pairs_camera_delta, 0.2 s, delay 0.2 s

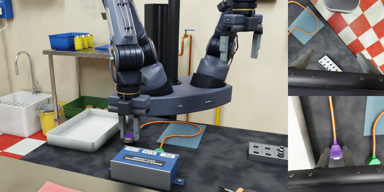R -41 114 810, 1 96 29, 94 9 -32, 30. L 290 -122 847, 1 96 29, 91 -13 39, 110. Camera 370, 0 -96 -29

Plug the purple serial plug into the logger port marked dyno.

R: position x=+30 y=+10 z=-58 rotation rx=+0.0 ry=+0.8 rz=+0.3 grip=-30 | L: position x=+0 y=+0 z=+0 rotation rx=-0.1 ry=+0.0 rz=+0.0
